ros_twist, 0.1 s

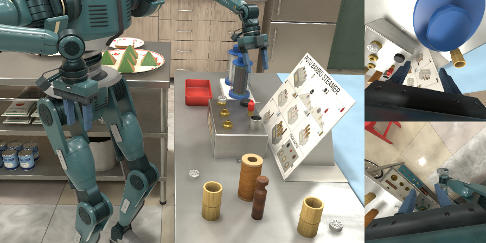R 301 -301 201, 0 0 -100, -99 -15 0, 47. L 440 426 188, 39 -17 -91, 40 92 -1, 73. Base. Camera 1038 -844 676, -53 71 -47, 79 61 3

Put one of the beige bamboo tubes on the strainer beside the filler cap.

right_twist: {linear: {x: 0.000, y: 0.000, z: 0.000}, angular: {x: 0.00, y: 0.00, z: 0.00}}
right_gripper: {position: 0.047}
left_twist: {linear: {x: 0.187, y: 0.171, z: -0.109}, angular: {x: -0.14, y: -0.24, z: -0.32}}
left_gripper: {position: 0.073}
cmd_vel: {linear: {x: 0.000, y: 0.000}, angular: {z: 0.00}}
